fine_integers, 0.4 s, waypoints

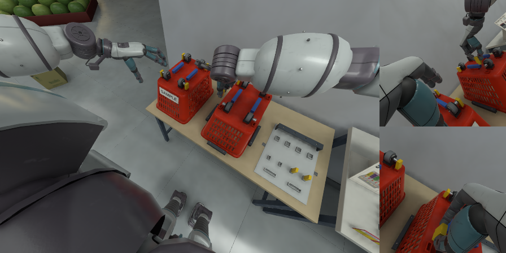R 585 96 348, 2 0 -100, 98 -19 2, 9, tips 22 37 153, 23 78 155, 9 56 79. L 481 430 417, 31 -29 -91, -68 60 -42, 119, tips 21 14 152, 30 -130 154, 6 -130 154. Base. Camera 107 31 809, 43 23 -87, 47 -88 0
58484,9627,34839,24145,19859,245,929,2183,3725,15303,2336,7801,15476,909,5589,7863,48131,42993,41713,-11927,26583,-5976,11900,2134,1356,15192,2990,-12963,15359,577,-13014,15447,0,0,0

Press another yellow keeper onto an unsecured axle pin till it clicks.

58483,9880,30792,24143,19861,348,0,2356,5224,14901,2524,6506,15079,909,5505,7862,48109,43015,41663,-11961,26594,-5936,11900,2134,1351,15193,2989,-12957,15361,574,-13008,15449,41,-67,-4
